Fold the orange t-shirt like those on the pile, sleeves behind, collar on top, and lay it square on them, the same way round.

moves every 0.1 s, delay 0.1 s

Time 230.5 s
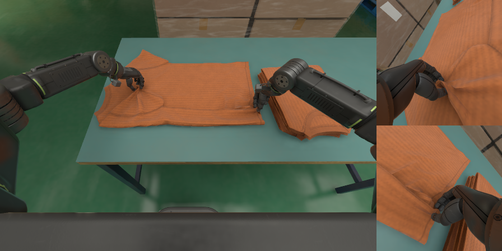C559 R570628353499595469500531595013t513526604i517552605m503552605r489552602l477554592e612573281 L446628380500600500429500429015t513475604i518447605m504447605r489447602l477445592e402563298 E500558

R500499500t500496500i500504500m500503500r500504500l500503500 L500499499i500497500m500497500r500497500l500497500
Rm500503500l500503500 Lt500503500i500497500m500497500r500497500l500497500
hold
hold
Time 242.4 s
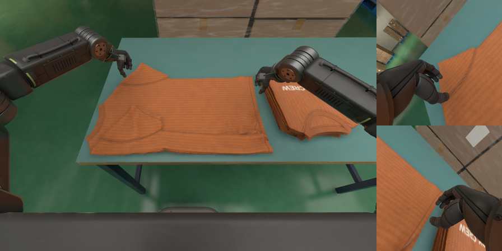C559 R569613365500600499499501600030t512518604i518561605m503561605r489561602l477563592e614570280 L437613389500600499483499402036t512485604i518436605m503436605r489436602l476435592e401557298 E500558

L499500499501500500500
hold
hold
L500499499 B503500500
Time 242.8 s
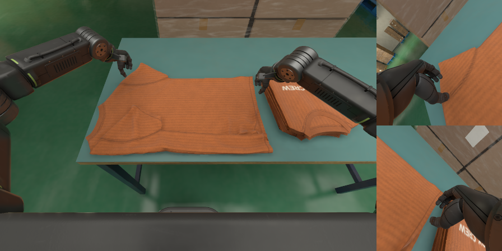C559 R569613366501600499500501600030t512518604i518561605m503561605r489561602l477563592e614570280 L437613389499600500483500402036t512485604i518436605m503436605r489436602l476435592e402557299 E500558

R500499499 B512499500
B525499500
B536499500
B544498500
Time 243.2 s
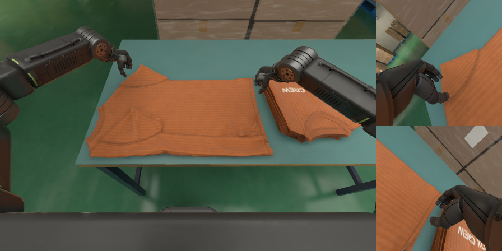C558 R570612367501600500500500600030t512518604i518561605m503561605r489561602l477563592e614571283 L437612390499600501483500402036t512485604i518436605m503436605r489436602l476435592e402557301 E500558

B547498500
B545498500
B538498500
B528498500
